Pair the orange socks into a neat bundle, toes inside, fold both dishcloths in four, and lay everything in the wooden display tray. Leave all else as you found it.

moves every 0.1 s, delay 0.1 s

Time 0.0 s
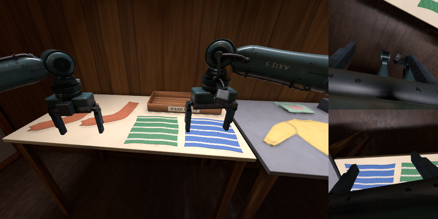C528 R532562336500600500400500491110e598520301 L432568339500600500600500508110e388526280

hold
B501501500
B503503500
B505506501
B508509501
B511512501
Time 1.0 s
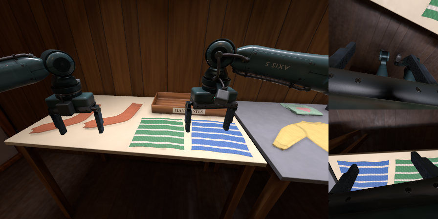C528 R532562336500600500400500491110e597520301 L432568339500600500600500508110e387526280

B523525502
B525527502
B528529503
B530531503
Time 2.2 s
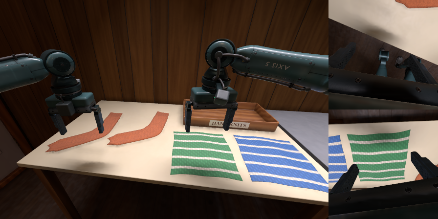C528 R532562336500600500400500491110e598520301 L432568339500600500600500508110e388526280

B537540504
B537540504
B537540503
B537539503
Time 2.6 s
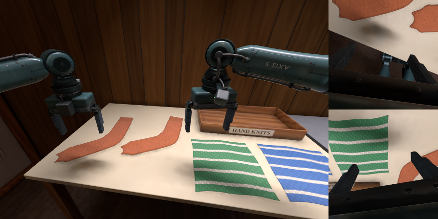C528 R532562336500600500400500491110e597520301 L432568339500600500600500508110e388526280

B536538503
B535537503
B534537503
B532535503
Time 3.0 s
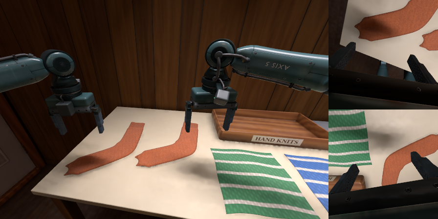C528 R532562336500600500400500491110e597520301 L432568339500600500600500508110e388526280

B531533503
B530531503
B528529503
B525528502
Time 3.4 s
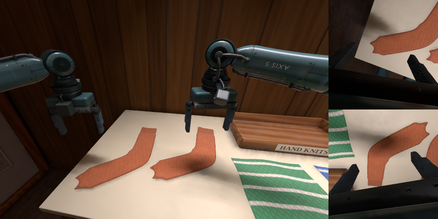C528 R532562336500600500400501491110e598520301 L432568339500600500600500508110e388526280

B523526502
B521523502
B519520502
B517517501
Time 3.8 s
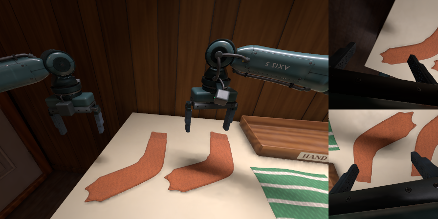C528 R532562336501600500400501491110e598520301 L432568339500600500600500508110e388526280

B514515501
B512513501
B509510501
B506506501
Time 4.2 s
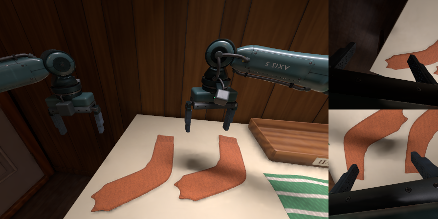C528 R532562336501600500400501491110e598520301 L432568339500600500600500508110e388526280

B503503501
hold
hold
hold
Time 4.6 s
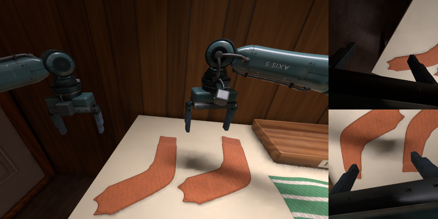C528 R532562336500600500400501491110e598520301 L432568339500600500600500508110e388526280

R512508509500515500490 L523506494500498500490
R524515517500530500479 L546512487500496500479
R530519521500536500500 L557515484500496500500
R528519521500536500480 L556514484500496500479e523496519
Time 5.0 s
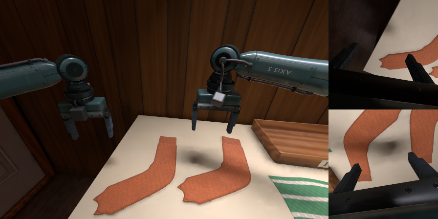C528 R538566341500600500402500519095e600522300 L445571335499600500599501512096e390526283

R527519521500536500500 L555514485500496499500e527495520
R529519521500536500487 L555514485499496499486e530497521
R529518521500536500500 L555514484499496500500
R528518521500536500488 L555514484500496500488
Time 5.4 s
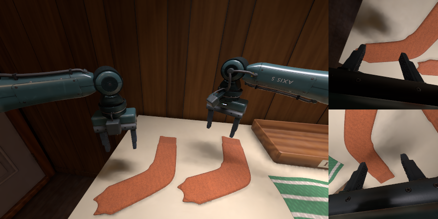C528 R550574351500600500426500567069e604526299 L469578329500600500598500518068e401525292

R528518520500536499500e503505499 L555514485500496499500
R528518520501536499488e502503499 L554514485500495499488
R528518521501536500500 L554514485500495500500
R528518521500536500488 L555514485500496500487e547501512
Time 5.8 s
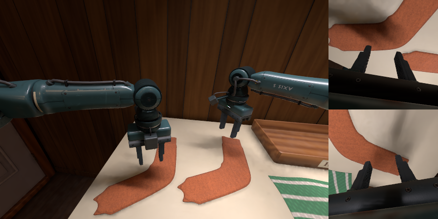C528 R562582360500600500471500596048e606528298 L492584323500600500597501525048e418525300

R527519519500535500500 L554515485500496499500e548502509
R524521518501533500497 L551518485500496499497
R520524514500523500500 L538522489
R514526511500512499500 L526525493
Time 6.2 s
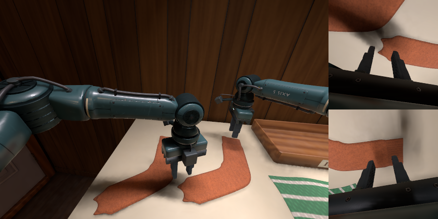C528 R573591368499600500521500598036e605532300 L515591317500600499595500530036e439527305

R509528507 L516527496
R506528504 L511527497501500500500
R504518502 L506517499
L502506499
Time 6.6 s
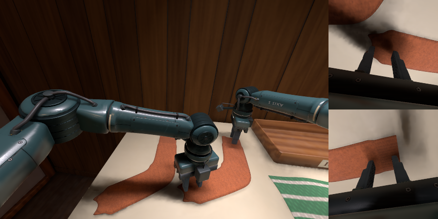C528 R577602371500600500527500596036e604538301 L522602315499600500595501530036e448533306

hold
hold
R500501500
R501504501 L500504502
R503508502500501501500 L500507503500499499500
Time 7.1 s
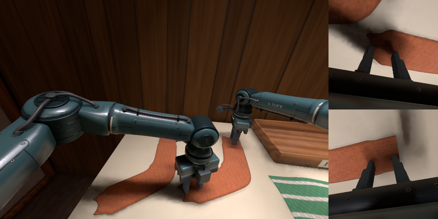C528 R577603371500600500527500596036e604538301 L522603315500600500595500530036e449534307

R502507502 L500508502
R501505500500500500500 L500505500
R500504499 L500504500
R500505500 L500504500
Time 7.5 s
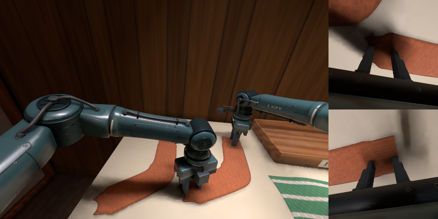C528 R578605372500600500528500596036e604540302 L522605316501600500595499531036e449536307

R500505500 L500504500
R500505500 L500504500
L500505500
hold
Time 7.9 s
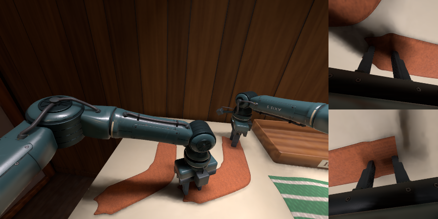C528 R578606372500600501528499596036e604540302 L522607316501600501595499531036e449537307

hold
R500506500
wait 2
R500506498499500500490 L501505500499501501490
R499506496 L503506501
R499506494498499500490 L505506501499501501490
R499506494498499500490 L505505501499500501490
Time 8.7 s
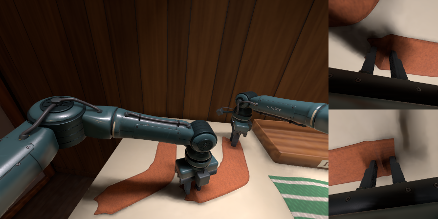C528 R577606372500600501528499596026e604540302 L523606316500600500595500530026e450537307

R499506494499500500490 L505505501499500500490
R499506494 L505504502499500500492
R500505494499500500494 L505504502499500501494
R499505493499500500494 L505504502500500501500
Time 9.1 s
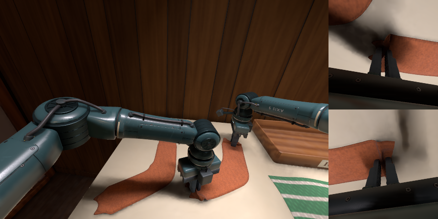C528 R577606370500600501527499596011e606540301 L525606317500600499595500530007e452537307

L504504501
R500505497
hold
R501505498498500500490 L501504500
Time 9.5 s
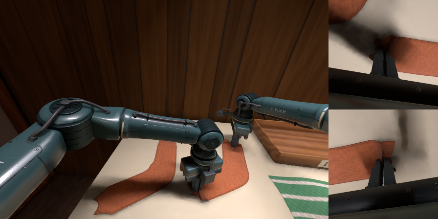C528 R576606368500600501527499596005e607539300 L526606317499600500595501530004e454537307

hold
hold
hold
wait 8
R500487499 L501486500
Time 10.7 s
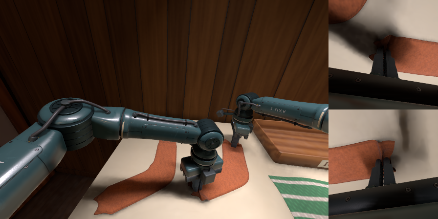C528 R576606368500600500527500596004e607540300 L526606317499600500595501530004e454538307

R499468499 L500467500
R493456500 L494456500500500499495
R486457500 L486457500e484477498
R477462500 L478462500e478477497
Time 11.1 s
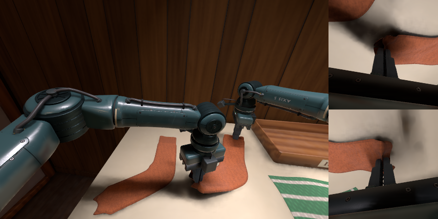C528 R574592367500600499527501596004e607535299 L524592317500600500595500530002e451532306

R475468500500500500500 L475467499e476481497
R483481500 L483481499e484490498
R494493500 L494494500
R500501500 L500501500499500501500
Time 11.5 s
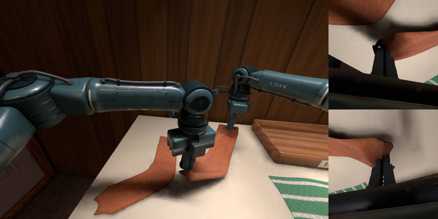C528 R567581367500600499527501596004e603529301 L516582317500600500595500530002e442525305

hold
L500500500
hold
hold
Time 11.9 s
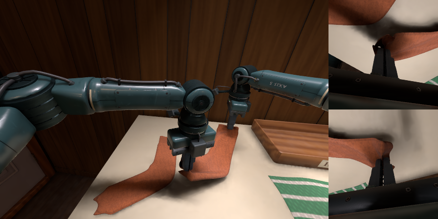C528 R566581367500600499527501596004e603530301 L516582317500600499595501530002e443525305

hold
hold
hold
hold
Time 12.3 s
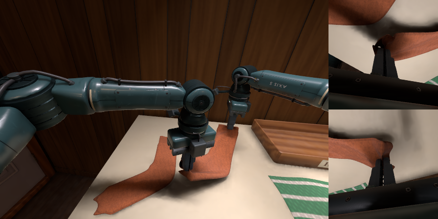C528 R566582367500600499527501596004e602530301 L516581317500600499595501530002e443525305

hold
hold
hold
R475502500500498500500 L478502495500498500500
R450504499500496500500 L455504490500495500500
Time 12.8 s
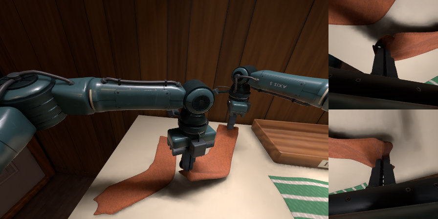C528 R566582367500600499527501596004e603530301 L516582317500600499595501530002e443525305

R437504498500495499500 L444505489500494499500
R438503498501495500500e468496517 L445505489500494500500e445499487
R440503498501495501500e466496516 L446505488500495501500e447499483
R440503498500495501500e463498515 L445505488500495501500e448502479
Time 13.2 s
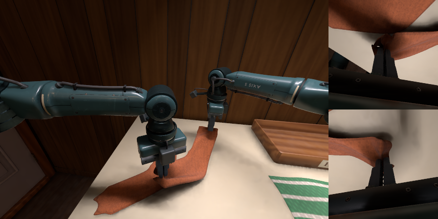C528 R543583366501600499521500598004e591529308 L496583312500600500593500537002e421525301

R440506498500495501500 L446508490500494500500e449506476
R443509499501496500500 L450513492500494500500
R453515501501497500500 L463518496
R465522504500498500500 L475522500
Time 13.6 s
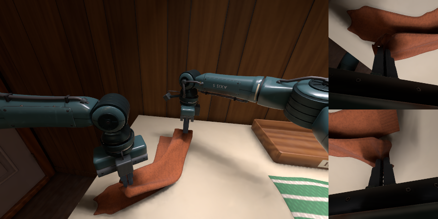C528 R517586364500600500514500599004e573529314 L473587307501600501589499545002e399527291

R479527506 L485525504
R487529506 L489527505
R490530506 L491527506500499500500
R492529506500499500510 L491526506500499500510
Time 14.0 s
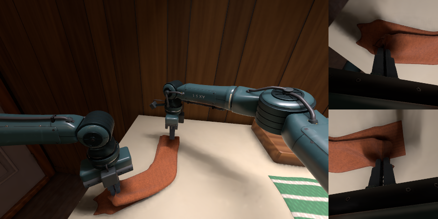C528 R506596366500600500512500599004e562535316 L465598308500600500589500545002e393533287

R495518506499499501507 L493516503501500499500
R499505505497500501512 L496505500502500497518
R501499504496500501500 L498499498502500496500
R501499504496500500520 L497498499502500496515
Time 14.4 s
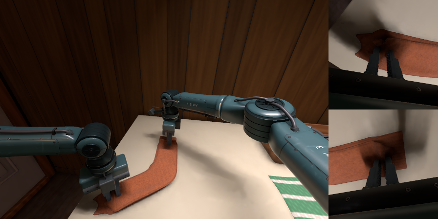C528 R504604368499600497511503599011e557541317 L462605309502600501589497546021e390538285

R500499504496500500500 L497498499502500497500
R500499504497500500513 L497498498502500497515
R501499505497500501500 L497499498502500496500
R501499504496500501500 L497499499501500496500
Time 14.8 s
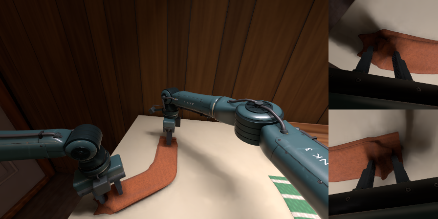C528 R504604370499600492511508599040e552542317 L460604309507600504589491546045e386538282

R500499502
hold
hold
R500501500 L500501499
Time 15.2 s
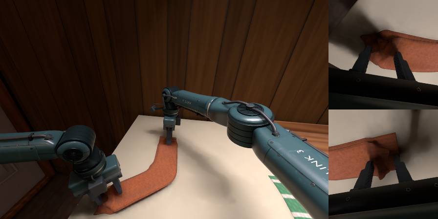C528 R504603371498599488511512599042e548544316 L460604308511599505588488546048e384539279

R499504500 L499504499
R499508499500500499500 L499507499
R499508499 L500507500
R499506499 L501505500
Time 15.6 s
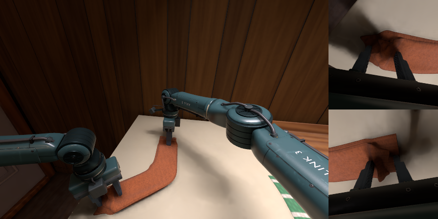C528 R504605371499599488511512599042e548545316 L459605308511599505588488546048e384540279

L501504500
R499506499499500500492 L501504500500500500490
R499505497 L502504501
R499505495498500501485 L504504502500500500490
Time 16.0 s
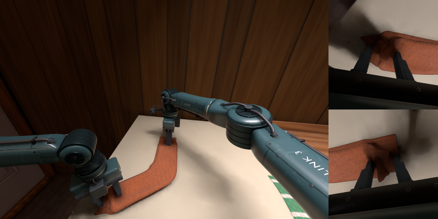C528 R503605372499599490512510599036e548545317 L460606308510599506588489546040e384540280

R499505494 L506504503500500500490
R499505493499500500490 L506503503500500499490
R499504493 L506503503500500499490
R499504494499500500491 L506503503501500499490
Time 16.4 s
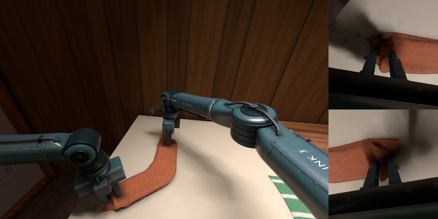C528 R503605369499599489512511599016e550544317 L462606309510599505588489546021e386540282

R499504494 L506503503501500500491
R499504494 L505503503500500500492
R499505494 L505503503500500500495
R499505494 L505503503
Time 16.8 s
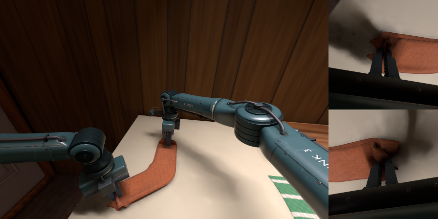C528 R503606367499599489512511599009e553543317 L464606311510599506588488546005e388540284

L504503502
hold
hold
L506486503499500499490
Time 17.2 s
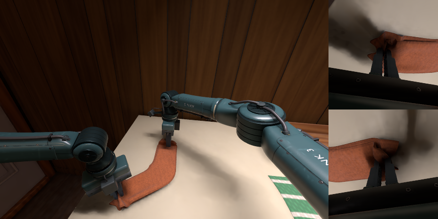C528 R503606367499599489512511599009e554543317 L465606311510599506588488546005e389540285

L512469507
L520463511500500500500
L524469512
L517482509
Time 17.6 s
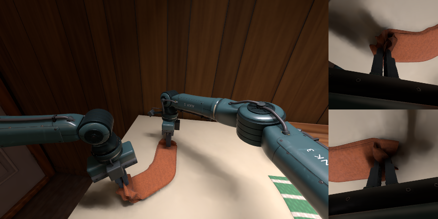C528 R503606367499599489512511599009e554543317 L471594314510599506588488546005e393536288

L506494504
hold
hold
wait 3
L499502501
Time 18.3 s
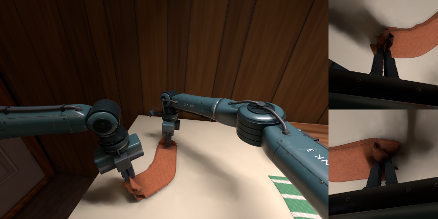C528 R503606367499599489512511599009e554543317 L474591316510599506588488546005e396534290

hold
hold
hold
L513497508503489496500
